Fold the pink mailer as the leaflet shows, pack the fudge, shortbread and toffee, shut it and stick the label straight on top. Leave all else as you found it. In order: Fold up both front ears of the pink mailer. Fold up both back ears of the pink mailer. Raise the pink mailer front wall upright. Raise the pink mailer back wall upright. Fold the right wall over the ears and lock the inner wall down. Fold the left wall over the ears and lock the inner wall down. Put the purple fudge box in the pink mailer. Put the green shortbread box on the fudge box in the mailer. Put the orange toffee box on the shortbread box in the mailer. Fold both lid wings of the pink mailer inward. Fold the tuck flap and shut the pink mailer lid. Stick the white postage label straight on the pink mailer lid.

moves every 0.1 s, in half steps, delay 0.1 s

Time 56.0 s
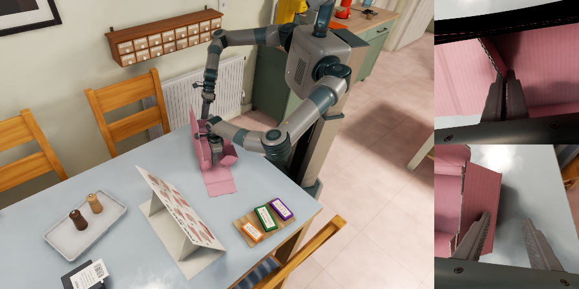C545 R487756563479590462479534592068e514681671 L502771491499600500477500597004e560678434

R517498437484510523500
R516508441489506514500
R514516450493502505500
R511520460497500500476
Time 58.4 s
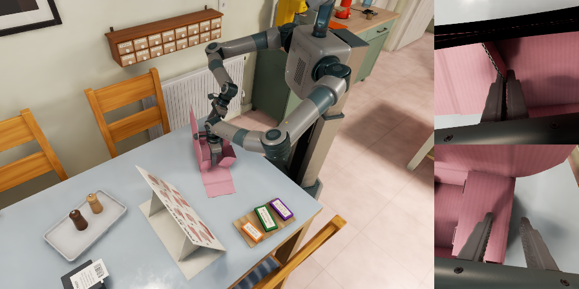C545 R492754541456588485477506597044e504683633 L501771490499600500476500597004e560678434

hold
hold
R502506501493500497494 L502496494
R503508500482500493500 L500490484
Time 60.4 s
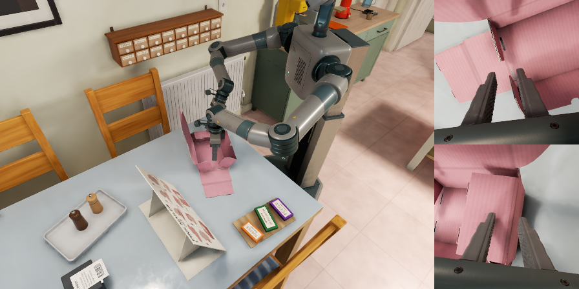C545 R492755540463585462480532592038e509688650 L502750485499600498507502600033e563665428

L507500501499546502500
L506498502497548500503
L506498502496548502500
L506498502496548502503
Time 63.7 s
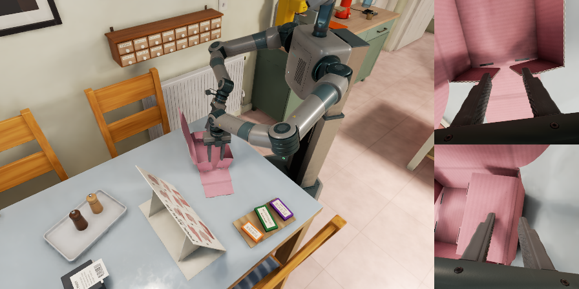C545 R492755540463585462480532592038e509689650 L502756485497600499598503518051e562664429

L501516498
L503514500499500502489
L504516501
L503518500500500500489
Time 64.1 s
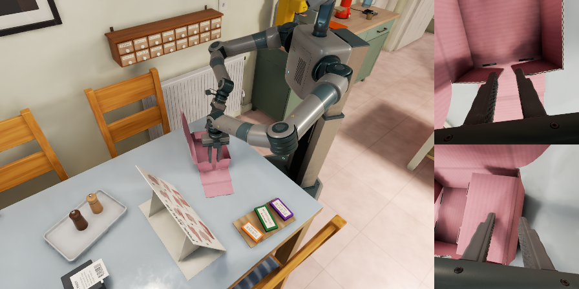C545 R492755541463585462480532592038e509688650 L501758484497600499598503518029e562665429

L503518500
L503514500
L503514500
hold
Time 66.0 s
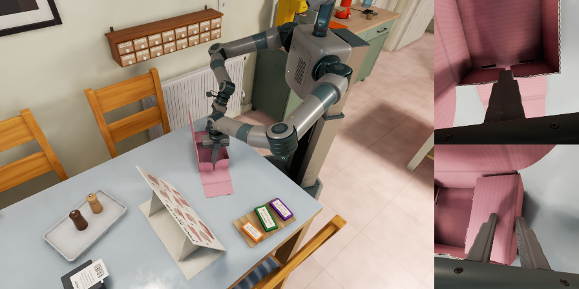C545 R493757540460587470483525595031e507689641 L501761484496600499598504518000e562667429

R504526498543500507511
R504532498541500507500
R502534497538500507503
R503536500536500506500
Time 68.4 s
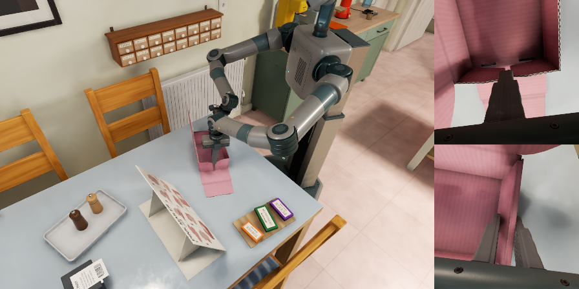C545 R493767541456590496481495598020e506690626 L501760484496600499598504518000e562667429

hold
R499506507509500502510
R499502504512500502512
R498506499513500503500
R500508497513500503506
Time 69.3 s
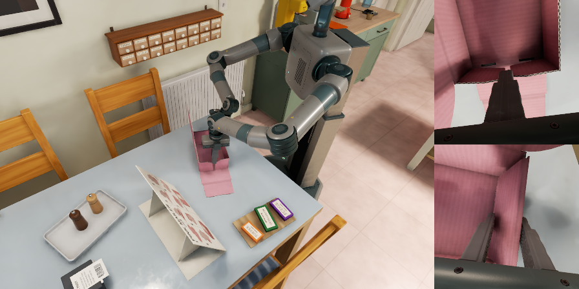C545 R493771541454589505481484597039e507690618 L501760484496600499598504518000e562667429

R501504506500500500500
R501504508496500499481
R498506512491500498500
R500508510490502497490
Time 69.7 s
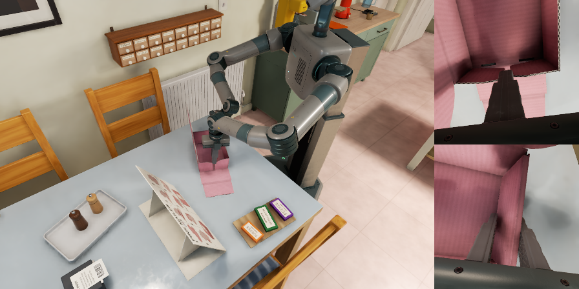C545 R493771542454589504481486597023e507691621 L501760484496600499598504518000e562667429

R498506509490502497490
R497506510491502498490
R497504507494500501492
R498504506499500502494
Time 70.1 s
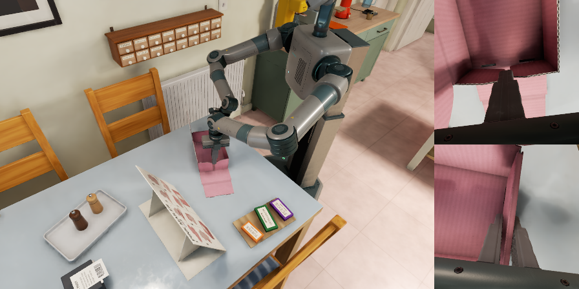C545 R493771542456590497481494598012e507691626 L501761484496600499598504518000e562667429

R497504507502502501494
R497504507504502501495
R498504509506502502495
R498504509
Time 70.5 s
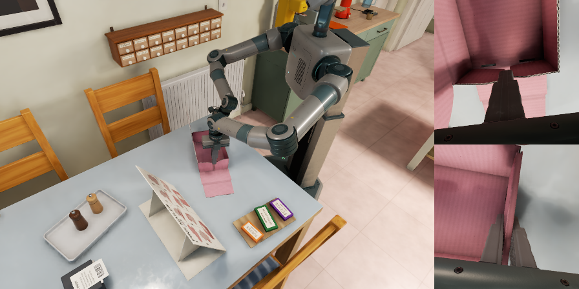C545 R493771542457590494481497598010e507691627 L501761484496600499598504518000e562667429

hold
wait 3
L506464502
L503428505501496498500
L499420517504486498500
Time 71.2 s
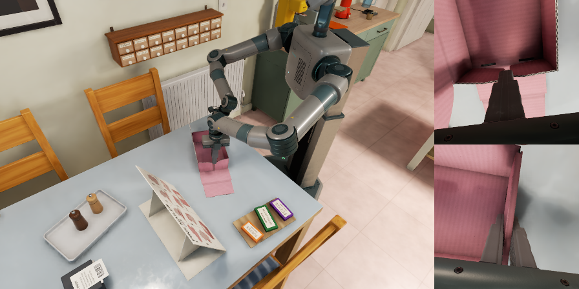C545 R492772542457590494480497598010e507691628 L502757484496600499598504519000e563665428

L493444528505474497500e483472512
L493476541507464495500e474490523
L488492547509460495500e476506524
L487500548509458495500e477516525
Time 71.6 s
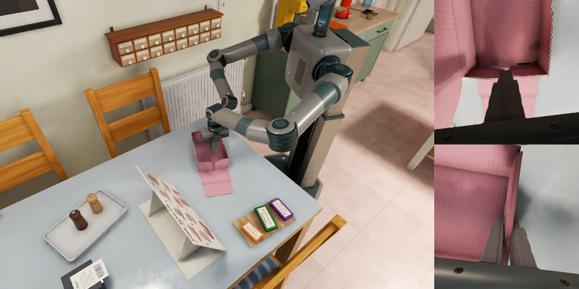C545 R492772543457590494481497598010e507691628 L500750490498600502593501536000e560662430

L487502548509456495500e477516525
L487500548509456495500
L487500548509456495500
L487500546509458495500
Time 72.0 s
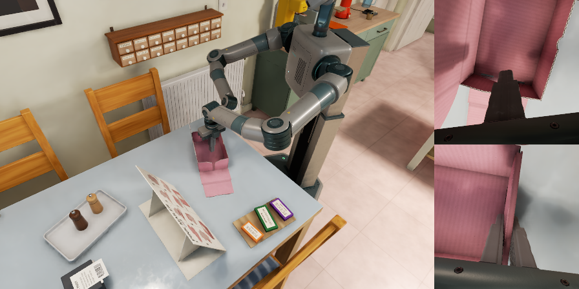C545 R492772543457590494481497598010e507691628 L498750498501600508581495559000e557664434

L485500544509458495500
L485500544510458498500
L485500544510456498500
L485502544509456495500
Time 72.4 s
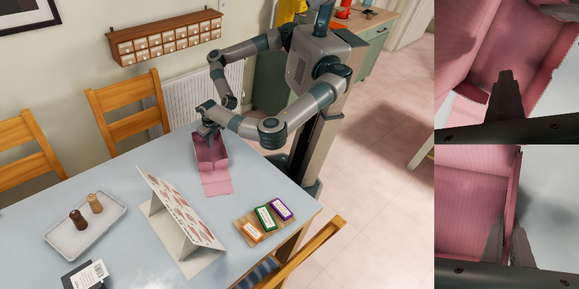C545 R492772543457590494481497598010e507691628 L495750505500599513563489577000e554667437

L482502545509456495500
L482502545509458495500
L483500543510458498500e488512518
L483500543511458496500e488510518
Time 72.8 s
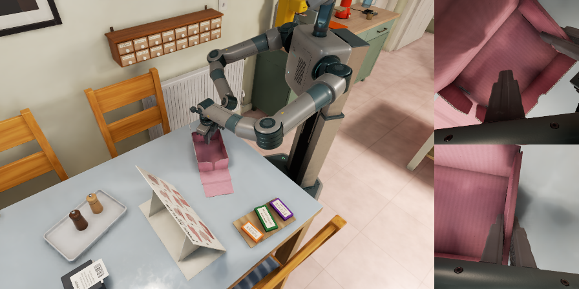C545 R492772543457590494481497598010e507691628 L492751513499598519542483589000e552669441

L482500542511456496500e488512518
L482502542509456495500e485512522
L481500546509456495500
L481500556508458496500
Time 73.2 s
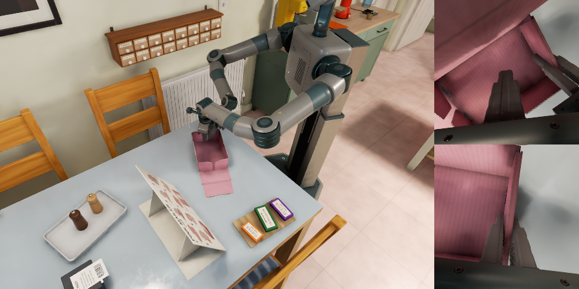C545 R492772543457590494481497598010e507691628 L489751520497597524517477596000e550671444

L481500569508458496500
L480500586508458496500
L481500597509458495500
L485514583508466496500
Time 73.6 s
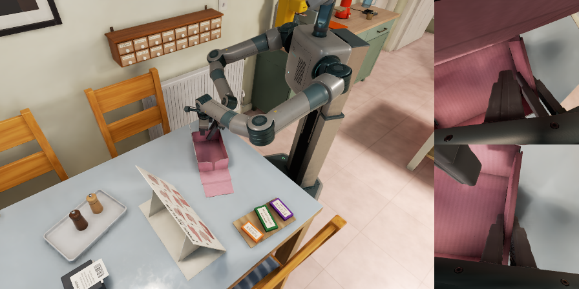C545 R492772543457590494481497598010e507691628 L485751533493596527492472596000e545673451

L491532559507478498500e483528540
L496540527503488500500e494526523
L499538507e498520512
L501534498
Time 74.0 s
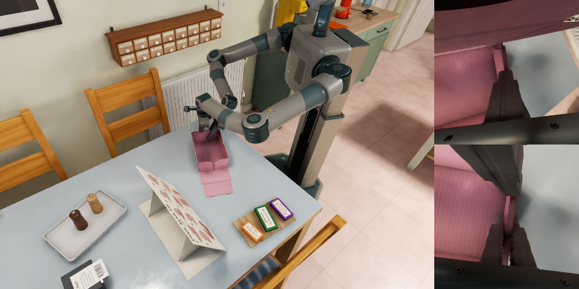C545 R492772543457590494481497598010e507691628 L483756540491595529482470594000e543677456

L504536495
L504538495
hold
hold
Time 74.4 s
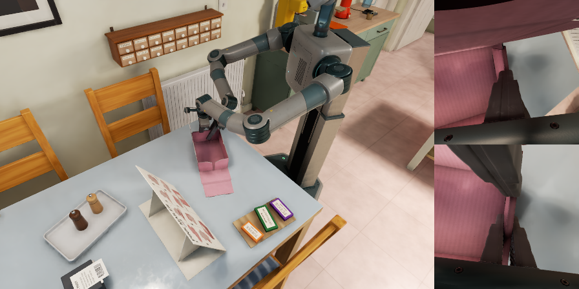C545 R492772543456590494481497598010e507692628 L483756540491595531482468593000e544678456

R499502504507502501510
R499502504507502501508
hold
hold
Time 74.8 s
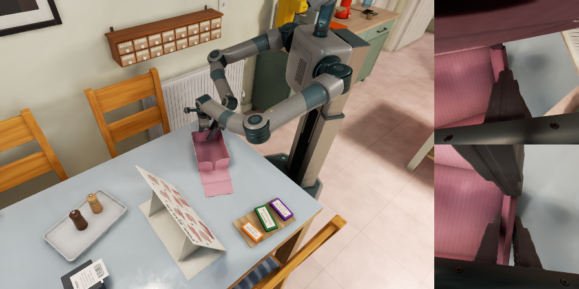C545 R492772543456590497481495598018e507692626 L483756540491595531482468593000e544678456

hold
hold
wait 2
R498500503496500499488
R498500503490500500500
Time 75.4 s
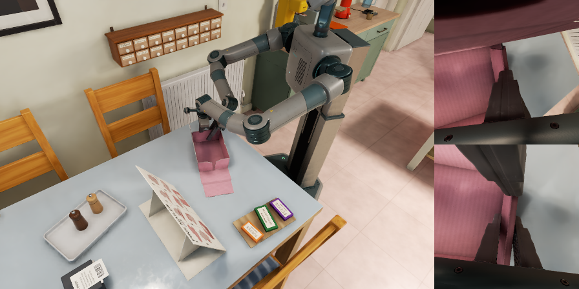C545 R493772543456590497481494598018e507692626 L483756540491595532482467593000e544678456

hold
hold
hold
hold
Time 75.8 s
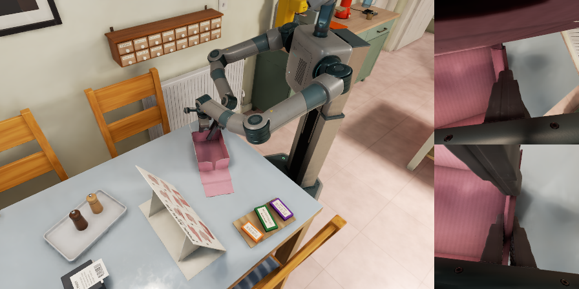C545 R493772543457590492481500598009e507692629 L483756540491595531482467593000e544678456

R496498505502500501497
hold
R496498505502500501497
R496498505502502501497
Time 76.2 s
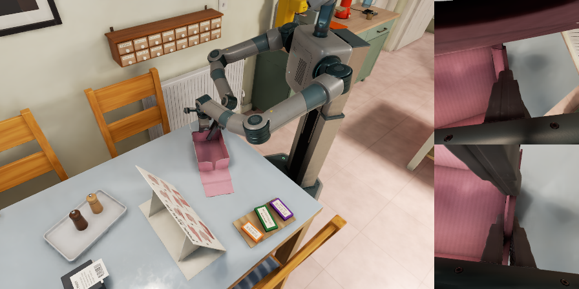C545 R493772543457590492481499598009e507692629 L483756540491595531482467593000e544678456

R496498505502502501497
hold
hold
hold
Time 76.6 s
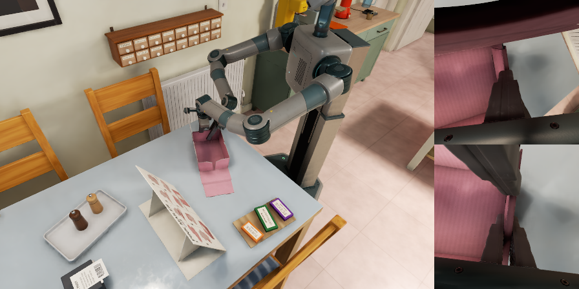C545 R493772543457590492481499598009e507692629 L483757540491595531482468593000e544678456

R496498505502500501503 L502540494
L502542494
R498498503
hold
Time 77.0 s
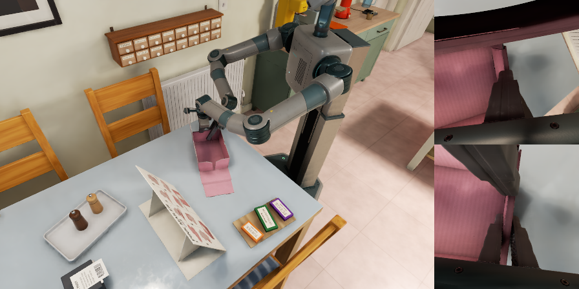C545 R492772543456590493481499598013e507692629 L483757540491595531482467593000e544678456

hold
L502500494
L503466487492498501500
L513458449489498501500
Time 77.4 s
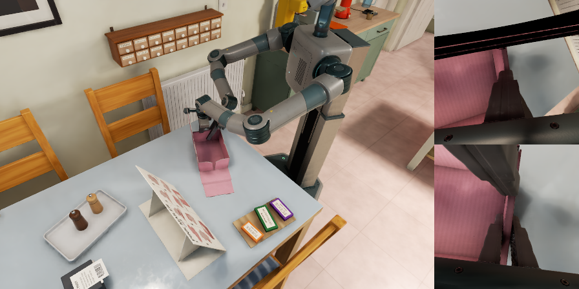C545 R492772543456590493481498598012e507692629 L483756539492595530481469593000e544677456

L527458409487500500500e527456440
L543478373487500497500
L546490360487502497500
L544498356485500496500
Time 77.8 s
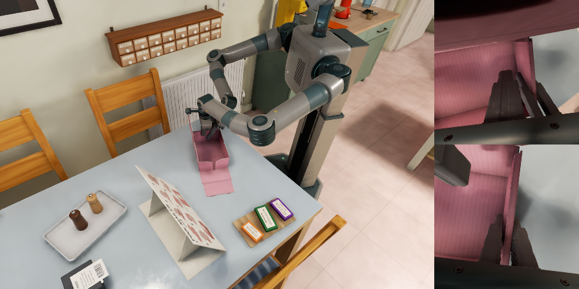C545 R492772543456590493481498598012e507692629 L489751521492597523481476595000e550671444

L541498356485500496500e559480427
L541498359485500493500e555476434
L543498360487500494500e560476435
L544500361487500494500
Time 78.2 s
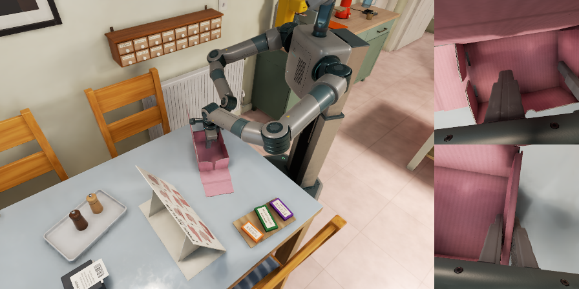C545 R492772543456590493481498598012e507692629 L495751497495599515480484597000e561667431

L544504361485500496500
L543516363487502494500
L542528364488502496500
L541540366488500496500e557504461
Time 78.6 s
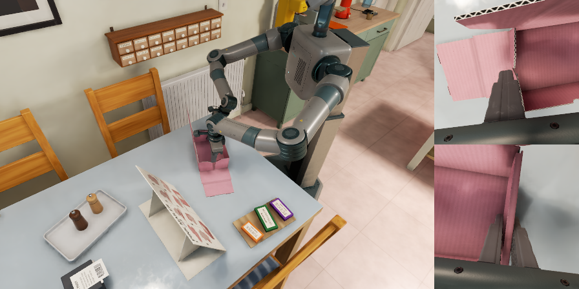C545 R492772543456590493481498598012e507692629 L502753473498600508481492598000e572666421

L541544369490500497500e557506464
L541546369490500497500e553506468
L540550373490500497500e550510473
L533568401491500498500
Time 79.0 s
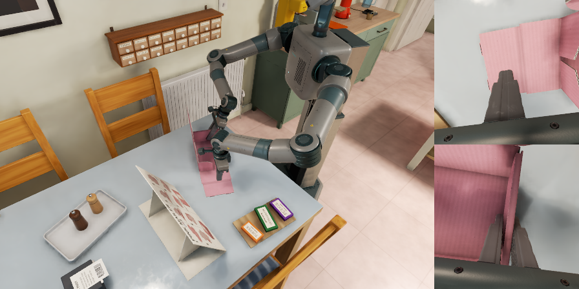C545 R492772543456590493481498598012e507692629 L509761451500600503481497598000e583667415

L524582432
L511568468496500499500
L506538487
hold
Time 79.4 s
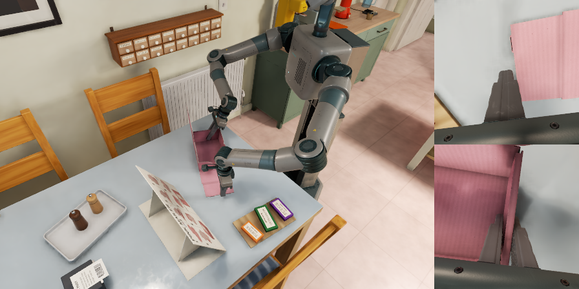C545 R492772543456590493481498598012e507692629 L512773442501600500480500598000e585671414

hold
hold
hold
hold
L500496503
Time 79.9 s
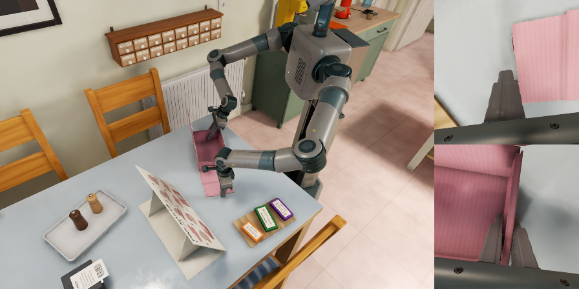C545 R492772543456590493481498598012e507692629 L512773441500600500480500598000e585671414

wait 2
R503498502500500500488
hold
R502500504 L500504503
R502502504501500498500 L499512504
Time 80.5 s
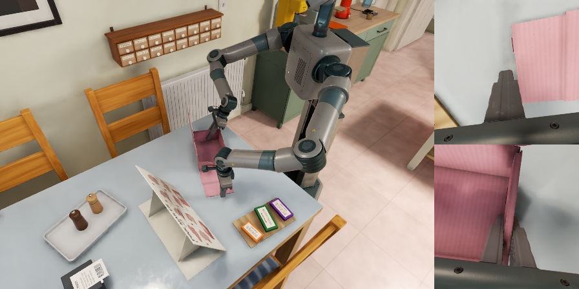C545 R492772543456590493481499598009e507692629 L512773442500600500480500598000e585671414

R502504504 L499520504502502501500
R502506504 L501520506
L499514514
L498506522
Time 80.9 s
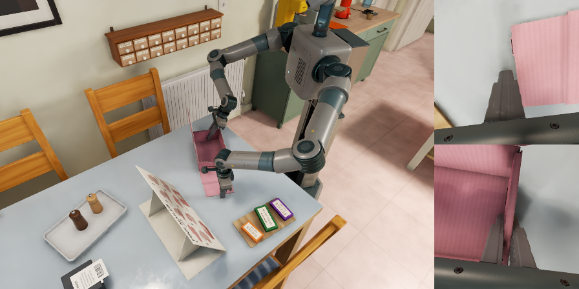C545 R492772543456590493481499598009e507692629 L512776442500600500481500598000e584673415

L497500520
L498496512
L498488512503500502500
L498476512509500502500
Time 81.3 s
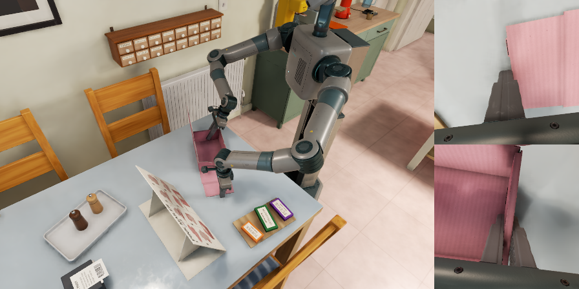C545 R492772543457590493481499598009e507692630 L511777444500600500481500598000e584674416

L498456516517500504500
L497440520528500507500
L495430532535500507500e532480479
R503506500 L493432541539500508500e533484481
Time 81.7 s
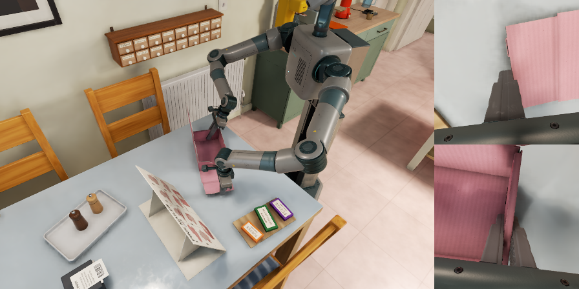C545 R492772543457590493481499598009e507692630 L511770445498600510481490598000e588671413

L491448549535500507500e519492489
L491468557529500505500
L488492562
L489514565
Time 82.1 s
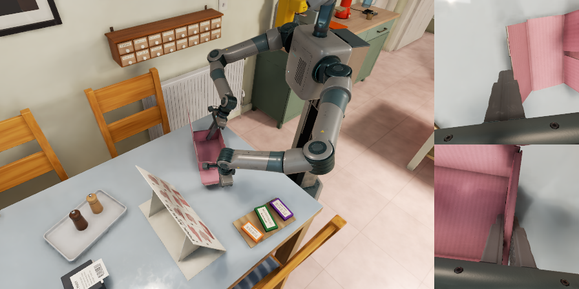C545 R492772543457590493481499598009e507692630 L510762452494596528482472594000e591670411

L491528557
L493534543502500501500
L497524526
hold
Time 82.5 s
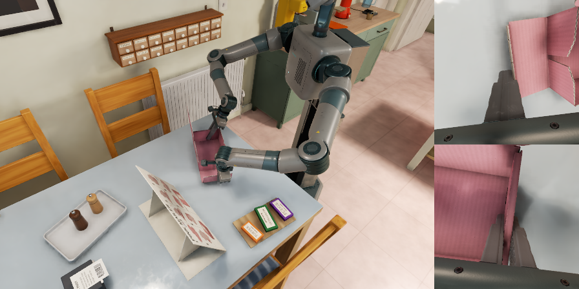C545 R492772543457590493481499598009e507692630 L508767461494595530482470594000e587674414

hold
hold
L499480514500498510500
L497460523498494519519
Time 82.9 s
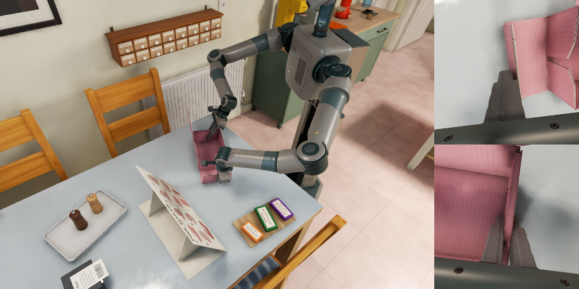C545 R492772543457590493481499598009e507692630 L508767461494595530482469593000e588674413

L495442532496490530500
L496438537500488536537
L495446542502488540500
L495458547502486540528
